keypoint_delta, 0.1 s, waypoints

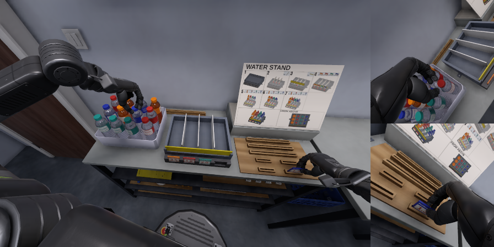R 481 527 217, 1 99 14, 10 -14 98, 0, tips 15 38 123, 23 53 125, 6 53 125, -10 40 61, -21 40 55. L -192 305 357, 0 100 0, -51 0 -86, 15, tips 15 -32 125, 24 -62 125, 7 -62 126, -10 -40 66, -21 -39 59. Base. Head 19 45. Camera 587, -1 74 67, 100 2 0

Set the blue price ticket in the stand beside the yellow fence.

R500492500500501499500501499t502511496i499495498m499494497r500500498l500500499 L500501500501499505496499497t500499500m500500500l499500500 B500499500 E498498
